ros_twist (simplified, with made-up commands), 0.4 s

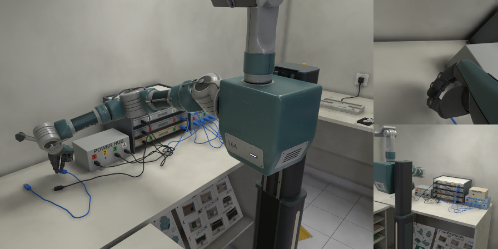R 456 -624 41, 10 -10 -99, -60 -80 2, 1, tips 16 38 124, 23 51 124, 8 57 126, -10 43 56, -22 42 51. Base. Camera 614 498 639, -52 -76 -38, -82 57 -1

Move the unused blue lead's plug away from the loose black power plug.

twist: {linear: {x: -0.020, y: -0.012, z: -0.011}, angular: {x: 0.00, y: 0.06, z: -0.17}}
gripper: {position: 0.000}
thumb: {thumb_x: 0.000, thumb_y: 0.000, thumb_z: 0.000}
index: {index_x: 0.000, index_y: 0.000, index_z: 0.000}
middle: {middle_x: 0.000, middle_y: -0.003, middle_z: -0.002}
ring: {ring_x: 0.000, ring_y: 0.000, ring_z: 0.000}
little: {little_x: 0.000, little_y: 0.000, little_z: 0.000}
cmd_vel: {linear: {x: 0.000, y: 0.000}, angular: {z: 0.000}}
